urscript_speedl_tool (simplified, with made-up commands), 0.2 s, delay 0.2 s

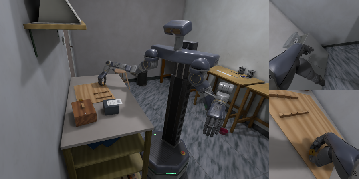R -328 657 1459, 0 100 0, -66 0 -75, 17, tips 15 30 124, 24 61 126, 6 61 125, -10 40 62, -21 39 56. L 401 508 600, -12 98 -17, 57 20 79, 96, tips 15 12 123, 21 -106 124, 4 -106 125, -13 -107 122, -28 -104 102. Base. Camera 680, 1 44 90, 100 -3 0

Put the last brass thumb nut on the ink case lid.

right: speedl(in_tool([0.052, 0.064, -0.075, -0.03, -0.04, 0.04]), a=5)
right: rq_move(251)
right: set_thumb([0.000, 0.000, 0.000])
right: set_index([0.000, 0.000, 0.000])
right: set_middle([0.000, 0.000, 0.000])
right: set_ring([0.000, 0.000, -0.005])
right: set_little([0.000, 0.003, -0.007])
left: speedl(in_tool([0.000, 0.000, 0.000, 0.00, 0.00, 0.00]), a=5)
left: rq_move(0)
left: set_thumb([0.000, 0.000, 0.000])
left: set_index([0.000, 0.000, 0.000])
left: set_middle([0.000, 0.000, 0.000])
left: set_ring([0.000, 0.000, 0.000])
left: set_little([0.000, 0.000, 0.000])
set_base([0.000, 0.000, 0.00])
